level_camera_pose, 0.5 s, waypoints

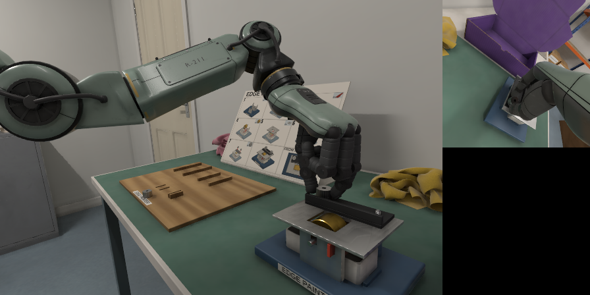R 154 151 377, -2 100 -1, 59 0 -81, 6, tips 16 39 149, 25 74 150, 8 54 84, -14 50 74. Camera 251, -1 20 98, 100 7 0
R538538344498600499559500419006t500500500i500500500m500500500r500500500

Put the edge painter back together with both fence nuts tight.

R538538344498600499559501419014t505495499i496506500
